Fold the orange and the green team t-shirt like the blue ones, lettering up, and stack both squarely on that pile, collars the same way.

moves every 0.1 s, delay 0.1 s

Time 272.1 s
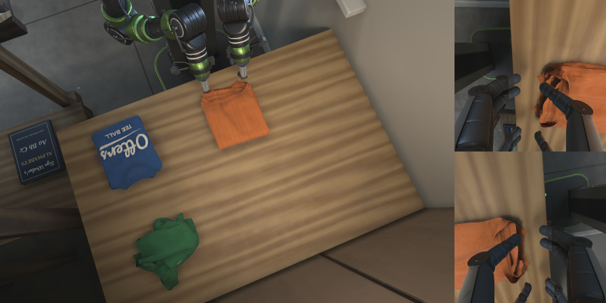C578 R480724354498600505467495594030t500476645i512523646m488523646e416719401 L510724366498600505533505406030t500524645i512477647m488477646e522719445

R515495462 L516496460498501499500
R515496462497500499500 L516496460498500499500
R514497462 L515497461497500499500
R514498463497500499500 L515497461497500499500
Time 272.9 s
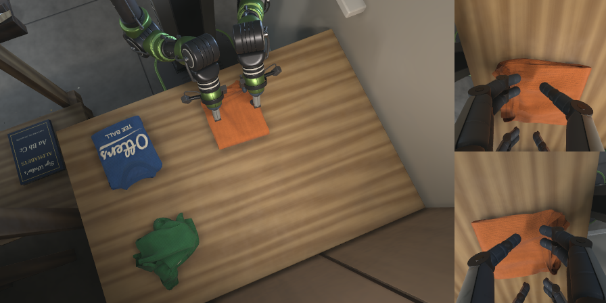C578 R490722329500600501468499595030t500476645i512523646m488523646e433718389 L520723339499600501532501405030t500524645i512477647m488477646e520716424

R516504454 L518504454
R516506455 L517506454
R514507460 L515507460
R511508469 L512508468
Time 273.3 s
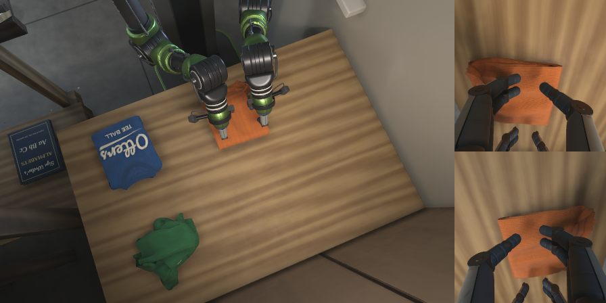C578 R495724314500600501468499595030t500476645i512523646m488523646e440716380 L526724324500600500532500405030t500524645i512477647m488477646e522713413

R507509479 L508509479
R504510488 L504510488
R502512495 L502512494
R501512498499500500500 L501512497
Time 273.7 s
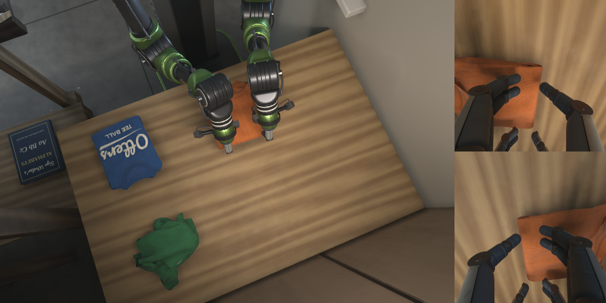C578 R498727307500600501468499595030t500476645i512523646m488523646e441715378 L528727317500600500532500405030t500524645i512477647m488477646e522712410

R500509500 L501509499
R500505500 L500505500
hold
hold
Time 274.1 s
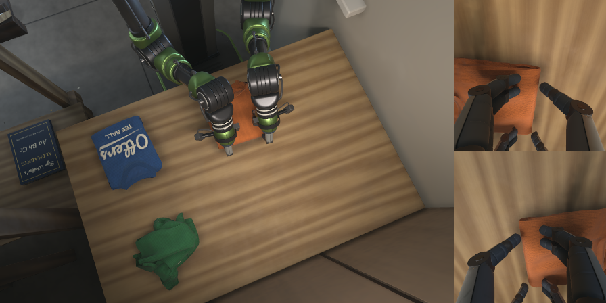C578 R498730306500600500468500595030t500476645i512523646m488523646e441715378 L529730316500600500532500405030t500524645i512477647m488477646e522712411

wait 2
R500502501 L500502501
R500505501 L500505501
R501508501 L501508500
R501509501 L501509500
